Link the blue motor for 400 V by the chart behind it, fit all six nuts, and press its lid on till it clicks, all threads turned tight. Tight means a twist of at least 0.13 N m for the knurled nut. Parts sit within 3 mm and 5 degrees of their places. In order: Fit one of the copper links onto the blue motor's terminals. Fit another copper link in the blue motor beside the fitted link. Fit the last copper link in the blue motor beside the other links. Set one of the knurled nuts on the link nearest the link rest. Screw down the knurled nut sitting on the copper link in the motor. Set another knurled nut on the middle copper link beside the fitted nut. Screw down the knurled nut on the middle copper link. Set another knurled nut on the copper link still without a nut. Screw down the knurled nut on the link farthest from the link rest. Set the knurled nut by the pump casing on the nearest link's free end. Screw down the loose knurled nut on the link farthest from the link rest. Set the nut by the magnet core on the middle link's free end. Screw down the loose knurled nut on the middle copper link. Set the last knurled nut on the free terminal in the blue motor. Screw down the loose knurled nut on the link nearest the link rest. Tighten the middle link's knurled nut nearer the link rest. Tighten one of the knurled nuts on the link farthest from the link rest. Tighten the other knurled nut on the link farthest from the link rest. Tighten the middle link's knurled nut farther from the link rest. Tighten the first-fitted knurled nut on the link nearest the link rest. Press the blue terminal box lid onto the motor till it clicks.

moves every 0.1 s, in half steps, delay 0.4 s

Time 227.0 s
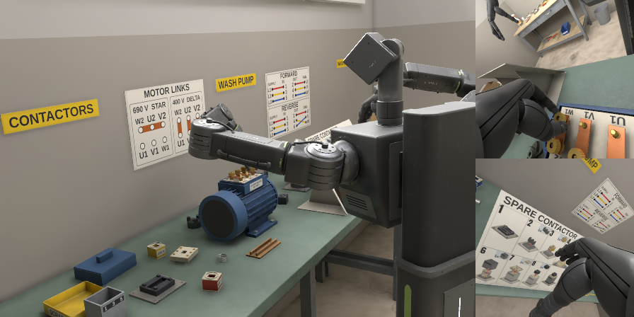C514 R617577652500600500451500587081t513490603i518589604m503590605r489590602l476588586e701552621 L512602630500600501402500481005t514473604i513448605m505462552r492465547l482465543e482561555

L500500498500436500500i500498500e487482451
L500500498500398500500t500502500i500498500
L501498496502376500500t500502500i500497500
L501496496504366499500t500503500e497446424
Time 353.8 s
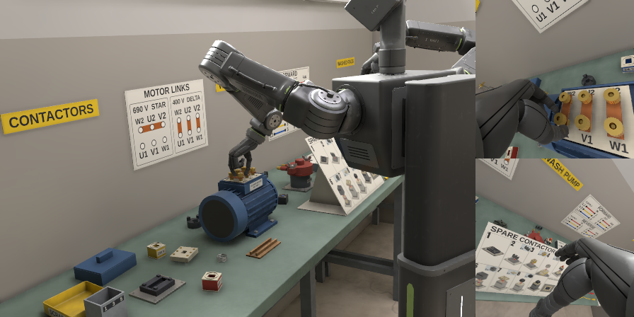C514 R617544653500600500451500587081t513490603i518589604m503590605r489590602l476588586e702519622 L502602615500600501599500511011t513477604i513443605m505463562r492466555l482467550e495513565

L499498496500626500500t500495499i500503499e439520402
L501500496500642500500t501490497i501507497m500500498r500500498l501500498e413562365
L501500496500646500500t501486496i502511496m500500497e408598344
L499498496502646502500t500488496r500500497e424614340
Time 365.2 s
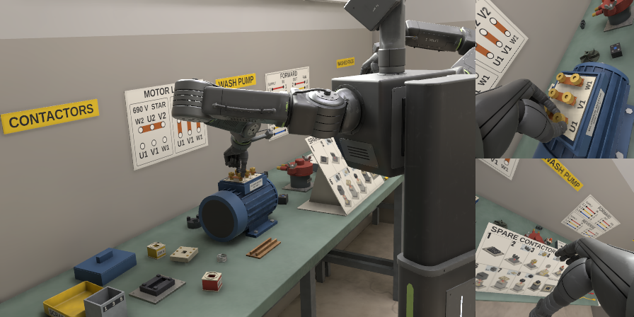C514 R617544653500600500451500587081t513490603i518589604m503590605r489590602l476588586e702519622 L502603615500600497509497400004t514472604i513447606m505463558r492466551l483467547e477535527

L498498500504634497500
L502498500501640496500
L502498500501644496500t497492497m500500498r500499499l500499499
L504498497501644496500e516514611
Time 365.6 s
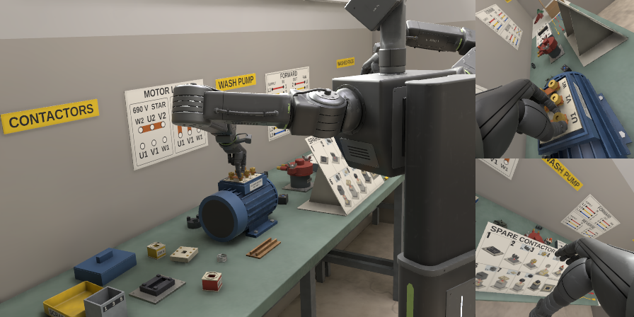C514 R618544653500600500451500587081t513490603i518589604m503590605r489590602l476588586e702519623 L502603615498600498450498413004t515472604i514447606m505463556r492467550l482467545e477537526

L504496497501620496500
L502496500499578496500t494492497i502516494m500499499r499499499l500499499
hold
hold
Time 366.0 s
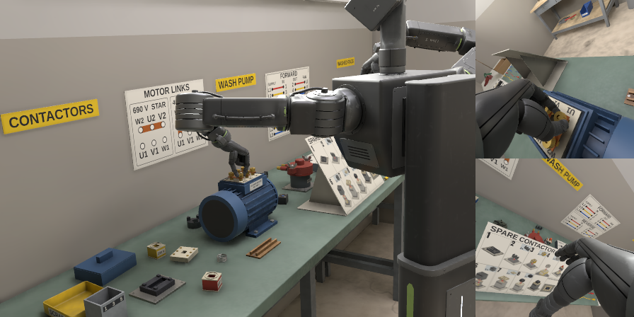C514 R617544653500600500451500587081t513490603i518589604m503590605r489590602l476588586e702519623 L502603615498600500403498474004t517472604i514447606m505463554r492466548l482466544e477542540

hold
hold
L500500500500500500500
hold
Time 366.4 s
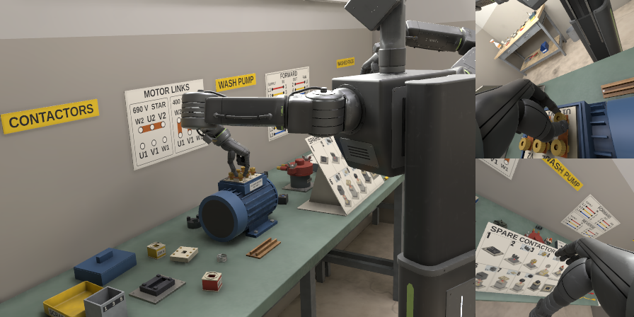C514 R617544653500600500450500587081t513490603i518589604m503590605r489590602l476588586e702519623 L502603615500600500400500508005t516473604i514448606m505462553r491465547l482465543e479542548

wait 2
L500498500t496492498i501512496r500499500
L500498502500502500500t498497499i500505498e503490506
Lt500501500i500499500r500501500e503488508
L500496502500500500500t500501500r500501500
L500490500t500502500i501499500
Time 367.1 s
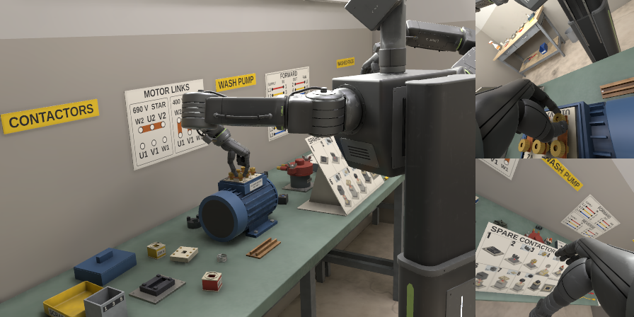C514 R617544653500600500451500587081t513490603i518589604m503590605r489590602l476588586e702519623 L502603615500600500400500508005t515473604i514449606m505462553r491465547l482465543e479542548

L500484498t500502500i500499500
L502478498t500505500i500496500
L502474498t499505500i499494499m500501504r500500503l500501501
L502474498t498503500i499496499m500502506r500501503l500502505e502484502
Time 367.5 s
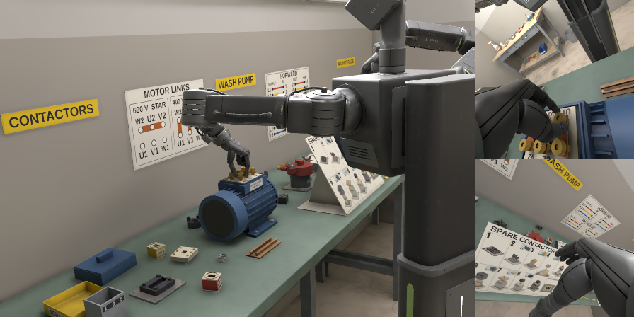C514 R617544654500600500451500587081t513490603i518589604m503590605r489590602l476588586e702519623 L502602615500600500400500509008t515475604i514446606m505462553r492465547l482465543e479540549

L502478498t498502501m500501507r500501506l500501503
L502484498i499500500m500500505l500501502
Lt499501500m500499504l501501502
Lr500500502l501501503
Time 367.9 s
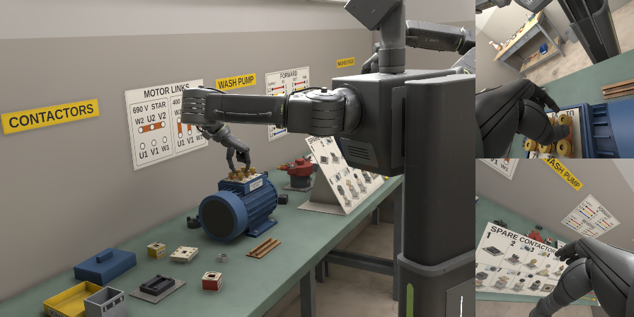C514 R617544653500600500451500587081t513490603i518589604m503590605r489590602l476588586e702519623 L502598615500600500400500508015t514479604i514441605m505464557r492466550l482467545e479539548

hold
Lr500500501
Lr500500501l500500501
Lt500501500i500499500
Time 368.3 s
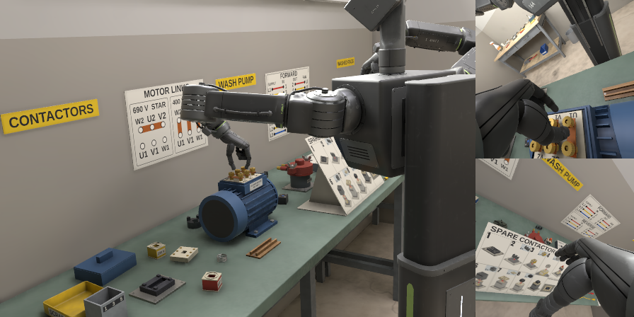C514 R617544653500600500451500587081t513490603i518589604m503590605r489590602l476588586e702519622 L502597615500600500400500508016t513481604i513440605m505463562r492467555l482468549e480537548

Lt499507502i499492502
Lt499517501i499481501
Lt500525500i500476499
Lt501523498i501479497
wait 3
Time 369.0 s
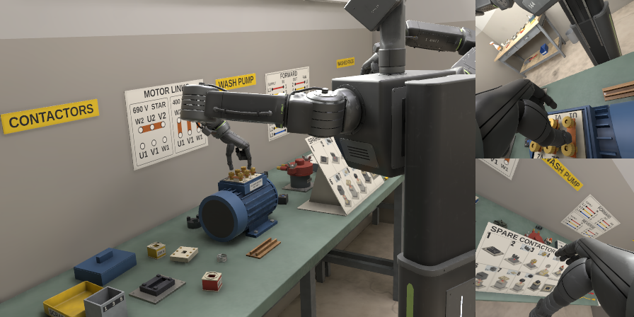C514 R617544653500600500451500587081t513490603i518589604m503590605r489590602l476588586e702519622 L502597615500600500400500508041t512496606i512423607m505463562r492467556l482468550e480537548

hold
L500500498498496502500t500492500i500505501
L500502498499494504500t500488496i500510498
L500502498499490504500t500485490i500511495
L502504498501490504500t500487487i500512488
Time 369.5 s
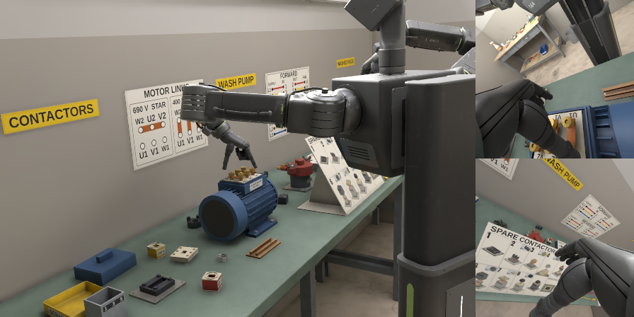C514 R617544653500600500451500587081t513490603i518589604m503590605r489590602l476588586e702519622 L502597615500600500400500508061t513510603i513411604m505463562r492467556l482468550e480537548

L502504498501488506500t500488491i500511489
L502504498501486506500t500489495i500511492
L502504498501484506500t501490498i501510497
L500504498501484506500t501495499
